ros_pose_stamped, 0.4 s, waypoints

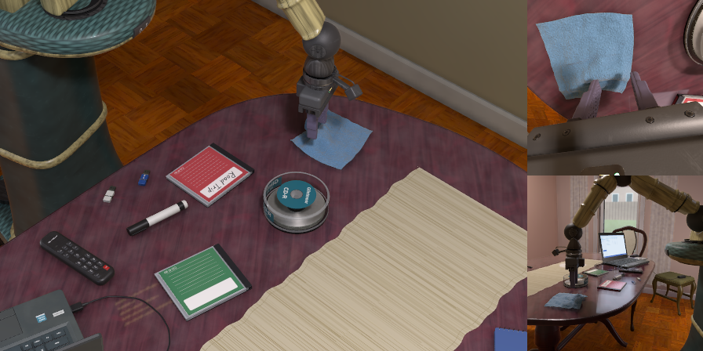R 607 85 70, 0 0 -100, 8 -100 0, 45. Camera 1180 -1215 1328, -34 62 -71, 88 48 0
pose: {position: {x: 0.6065, y: 0.0854, z: 0.0697}, orientation: {x: 0.999, y: 0.041, z: 0.002, w: 0.001}}
gripper: {position: 0.0454}

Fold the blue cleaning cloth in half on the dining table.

pose: {position: {x: 0.5821, y: 0.1068, z: 0.0561}, orientation: {x: 1.000, y: 0.019, z: 0.002, w: 0.000}}
gripper: {position: 0.0512}
